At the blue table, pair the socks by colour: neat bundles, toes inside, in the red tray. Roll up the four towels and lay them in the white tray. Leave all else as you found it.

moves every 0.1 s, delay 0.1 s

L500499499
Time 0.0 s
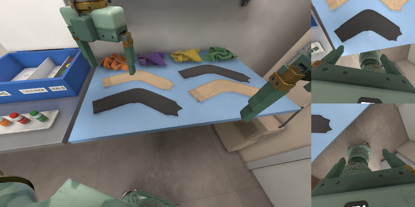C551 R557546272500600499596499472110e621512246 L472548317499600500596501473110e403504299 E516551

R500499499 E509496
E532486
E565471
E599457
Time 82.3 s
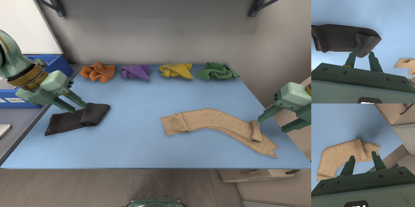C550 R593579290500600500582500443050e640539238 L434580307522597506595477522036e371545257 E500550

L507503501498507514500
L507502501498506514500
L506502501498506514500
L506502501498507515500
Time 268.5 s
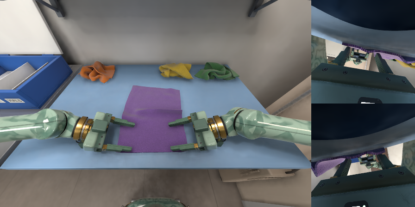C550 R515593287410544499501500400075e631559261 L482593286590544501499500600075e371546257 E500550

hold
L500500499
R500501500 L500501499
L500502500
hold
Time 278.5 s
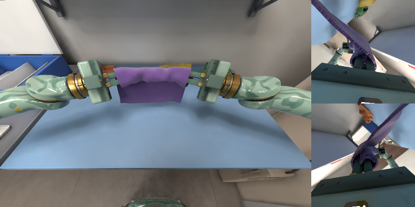C550 R518553320407500536480583448006e631551263 L486553319593501536481416551006e373551261 E500550

R500499499538503484500 L500499499538497516500
R500499499538501484500 L500499499538499516500
R501499499537500484500 L500499500538500516500
R500500500537500484500 L500501500537500516500
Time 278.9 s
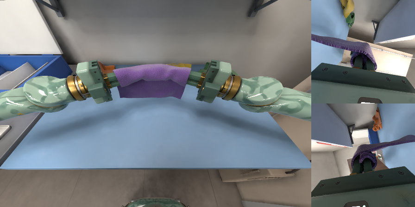C550 R517552320408499539500600503006e631552263 L486552319592500540501400498006e373551261 E500550

R500499499538501484500 L500500499537499517500e500503500
R500499499535501485500 L500500499535499516500
R501499499522500490500 L499499500527500512500
R501500500508500496500 L499499500513500505500e500504498
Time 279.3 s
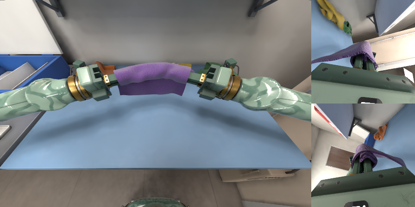C550 R517552319408499539522582554006e631553263 L486553319591501540522416450006e373552261 E500550

L499500500503500501500
hold
R500499499 L500499499
hold
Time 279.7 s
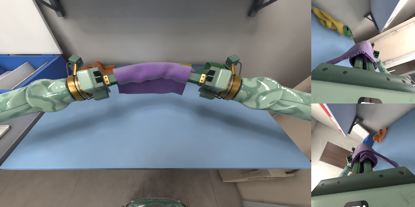C550 R518552319408499539525577559006e631552263 L486552319591500540526424441006e373553261 E500550

hold
hold
hold
hold
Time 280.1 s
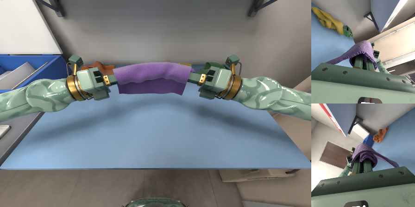C550 R518552319408499539525577559006e631552263 L486552319591500540526423441006e373553261 E500550

hold
hold
hold
hold
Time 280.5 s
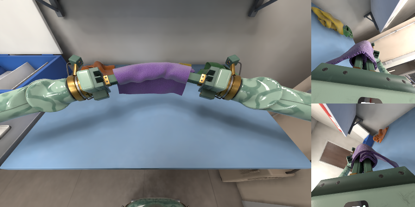C550 R518552319408499539525577559006e631552263 L486552319591500540526423441006e373553261 E500550

hold
hold
hold
hold
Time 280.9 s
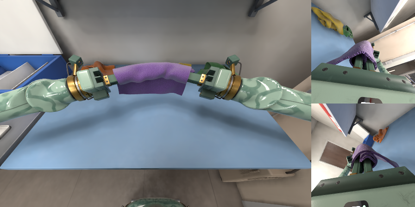C550 R518552319408499539525577559006e631552263 L486552319591500540526423441006e373553261 E500550

hold
hold
hold
R500499499514500494500 L500499499514500506500
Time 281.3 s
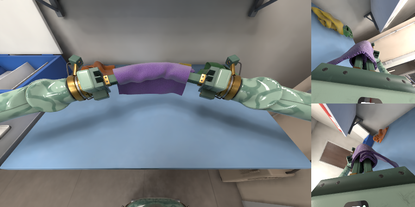C550 R518552319408499539525577559006e631552263 L486552319591500540526423441006e373553261 E500550

R500500499528500488500 L501499499527500511500e502511499
R500500499533501485500 L501499500533500514500
R500499500532501486500 L500500500532500514500
R500498499527500488500 L500499499527499512500e497480503
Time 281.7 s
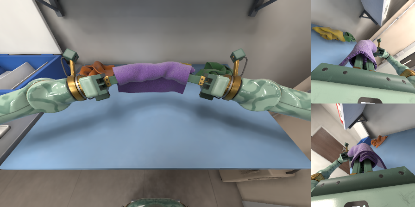C550 R517552319408500539535545582006e631552263 L486552319591500540536455418006e374556260 E500550

R500500499522500490500 L499500500522500510500e497472502
R501500499520500491500 L499499500520500509500
R501500500522500490500 L499500500522500510500
R500499500527500488500 L499500500527500512500
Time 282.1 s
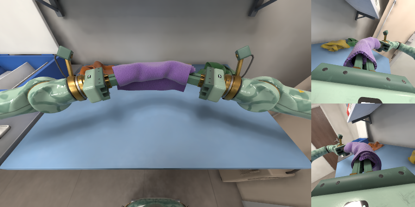C550 R517552319408500539539514591006e631549263 L486552319591500540540485410006e373548262 E500550

R500499499531500487500 L499499500531500514500
R500500499532501486500 L500499500532499514500
R501499499532500487500 L500499500532500514500
R500499500530498487500 L499499500530502513500
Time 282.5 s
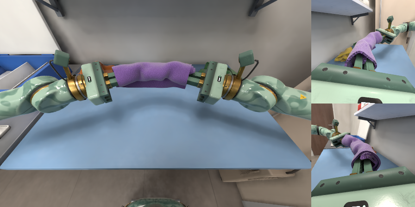C550 R517552319408500539536462585006e631551263 L486552319591500541537538415006e373550261 E500550

R500499500527495489500 L499498500527505511500
R501499499524491491500 L499499500524509509500e502481505
R501499499520488494500 L499499499520512507500
R501500499514486496500 L499500499514514504500e505481509
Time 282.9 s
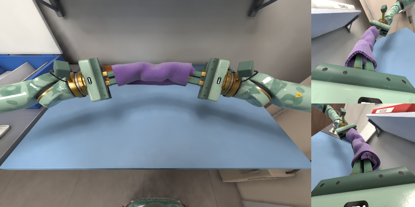C550 R518552319405500530521428566006e631544265 L486552319595500531522572434006e373545263 E500550

R501501499508486497500 L499500500508513502500
R501500499503488498500 L500500500503512501500
R500500499500491499500 L500500499501509501500
hold
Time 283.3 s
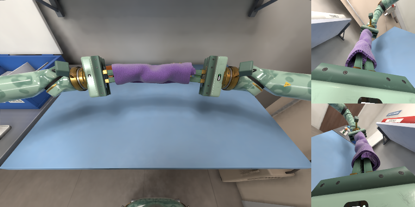C550 R518553319401500513508421561006e628537269 L485553319599500515509579439006e376539267 E500550

hold
hold
L500499499
hold
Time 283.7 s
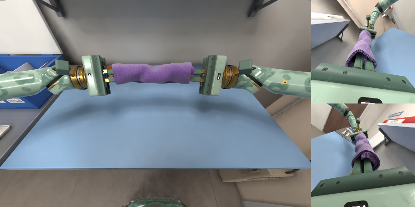C550 R518553320400501510505421561006e627536270 L485553319599500511507579439006e377538268 E500550

hold
hold
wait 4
R500499499501500500504
hold
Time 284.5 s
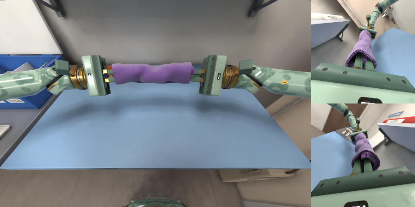C550 R518553320400501510506421561006e627536270 L485553319599500511507579439006e377538268 E500550

hold
R503499499
R506499499
R510499499
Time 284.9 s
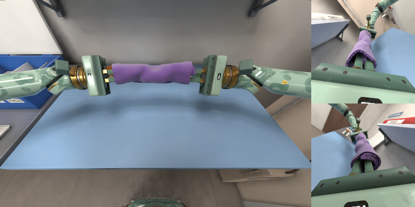C550 R518553319400501510506421561009e628536269 L485553319599500511507579439006e377538268 E500550

R513499498
R518499497
R522500497
R525500497
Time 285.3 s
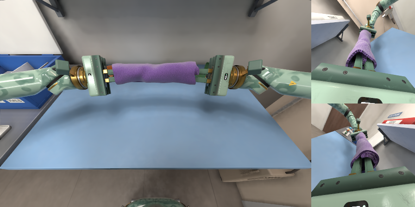C550 R523553319400501510506421561010e630536266 L486553319599500511507579439006e377538268 E500550

R526499497
R525499497
R522499497
R514499498
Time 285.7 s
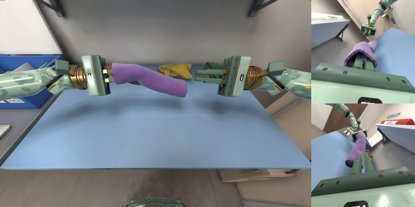C550 R534553318401500510506421561010e634537258 L485553319599500511507579439006e377538268 E500550

hold
R500500499
hold
hold
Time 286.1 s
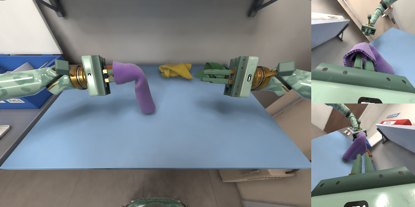C550 R538552318401500510506421561010e635537256 L485553319599500511507579439006e377538268 E500550

hold
hold
hold
hold
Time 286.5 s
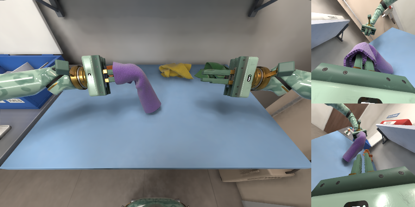C550 R538553318400500510506421561010e635537256 L485553319599500511507579439006e377538268 E500550

hold
hold
hold
hold
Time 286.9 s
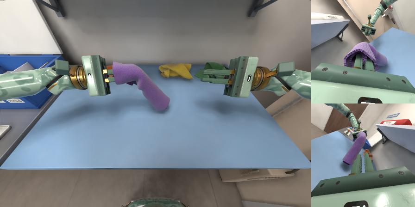C550 R538553318400500510506421561010e635537256 L485553319599500511507579439006e377538268 E500550

hold
hold
hold
hold
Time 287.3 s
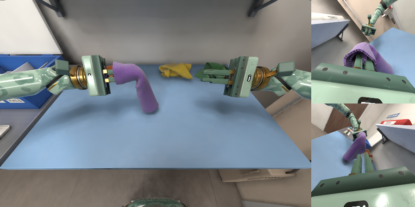C550 R538553318400500510506421561010e635537256 L485553319599500511507579439006e377538268 E500550

hold
hold
hold
hold
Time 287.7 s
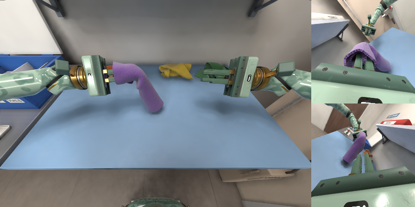C550 R538553318400500510506421561010e635537256 L485553319599500511507579439006e377538268 E500550

hold
hold
hold
hold
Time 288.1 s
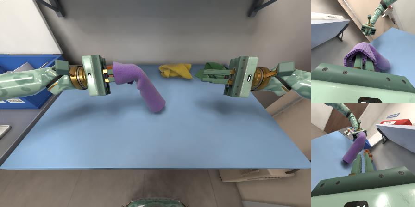C550 R538553318400500510506421561010e635537256 L485553319599500511507579439006e377538268 E500550

hold
hold
hold
hold
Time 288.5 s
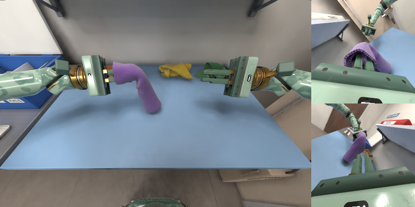C550 R538553318400500510506421561010e635537256 L485553319599500511507579439006e377538268 E500550

hold
hold
hold
hold
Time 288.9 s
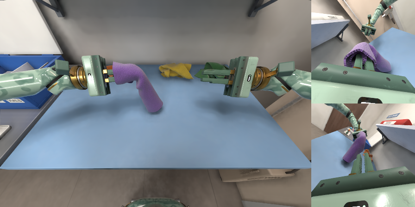C550 R538553318400500510506421561010e635537256 L485553319599500511507579439006e377538268 E500550

hold
hold
hold
hold
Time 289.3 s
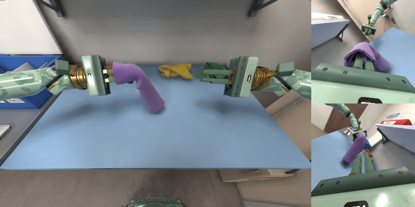C550 R538553318400500510506421561010e635537256 L485553319599500511507579439006e377538268 E500550

hold
hold
R495496508493503501503 L497500500
R490493518486506502506 L494500500500501501500
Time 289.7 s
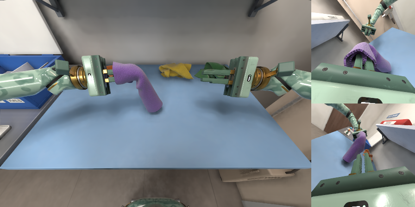C550 R538553318400500510506421561010e635537256 L485553319599500511507579439006e377538268 E500550

R486491524481508503500 L489502500500500502500
R485492525479509504504 L485504500500499503500
R483492527477510505500 L482507499500499503500
R482492528475511505504 L479509500500499504500
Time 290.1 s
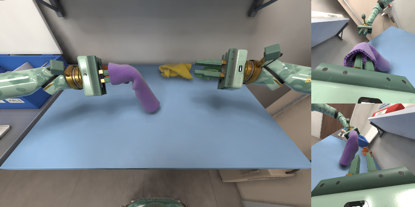C550 R533550327402500520516439578020e632535262 L481554319599503512505579439006e375537265 E500550

R481493529473512506500 L477511501500499505500
R481494529471512507505 L477514501499499506500
R480496529469513508500 L479516502499499506500
R479497528468514508505 L480517503500499505500
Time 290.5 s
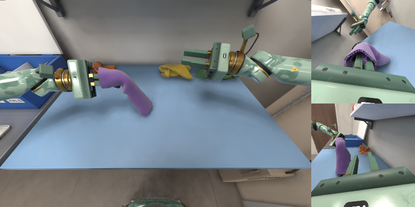C550 R525547339406503534533475591029e627532270 L472559320599510514501578438006e372537259 E500550

R478499526467515509500 L482518503500499505500
R477501524467515510506 L485519503499499505500
R477505521466516510500 L489520503499499505500
R477507518465517510505 L492520504499499505500
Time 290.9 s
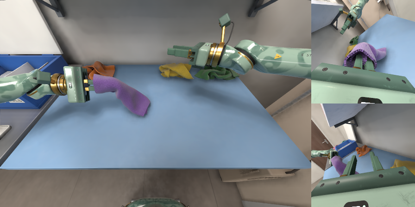C550 R515547350414512550551523583040e619530279 L464567321597517515496578437006e371537256 E500550

R477509513464518511500 L494518504500499505500
R478511509465518511506 L496517503500499504500
R478514505465519511500 L498515502500499503500
R478515500466520510505 L499512502500499503500
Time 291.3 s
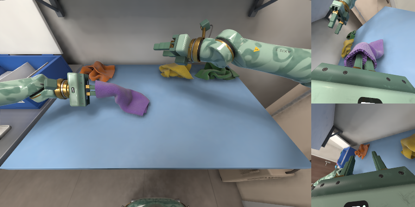C550 R505551356425528560561565545051e609538289 L461575323596523516493577436006e371536258 E500550

R478516495467521509500 L499508501
R479517490468521508505 L500504500500500502500
R480518485469521507500e470492514 L500502500
R482518481470521506505
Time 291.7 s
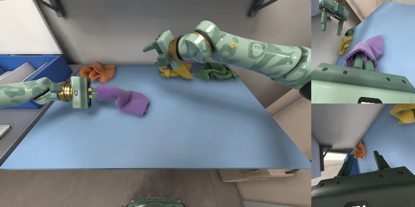C550 R496558355438549561556582490061e597540296 L461579324595526517491576436006e372536259 E500550

R483517477471522505500
R484517474473522503504
R487516472475521502500
R489515469476521501504
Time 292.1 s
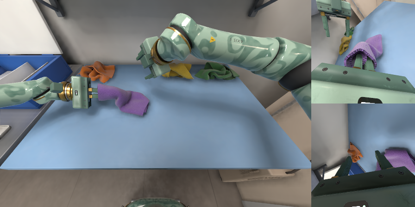C550 R489566346452570553538571441070e584536301 L461579324595526517491576436006e372536259 E500550

R490513468478520499500
R491511468480519498504
R493509468482517497500
R495507469484516497500
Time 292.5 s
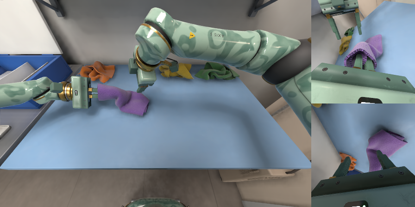C550 R485571335465584542519550415078e574533303 L461579324595526517491576436006e372536259 E500550

R497506471486515497500
R498504475489513497500
R499502485494508497500
R500500495498502499503
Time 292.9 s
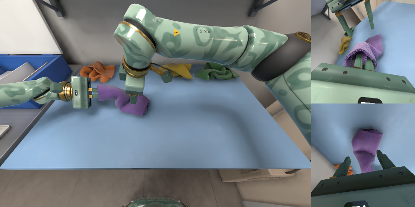C550 R483574321478594527497527404078e566531303 L461579324595526517491576436006e372536259 E500550

R500500499499500500500
hold
hold
R500499499
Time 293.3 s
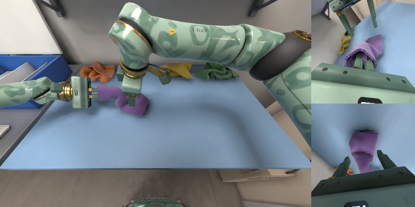C550 R483575320480595526494525403081e565531303 L461579324595526517491576436006e372536259 E500550

hold
hold
R506506502495503503510
R511512505490506505520
R515515507487508506500
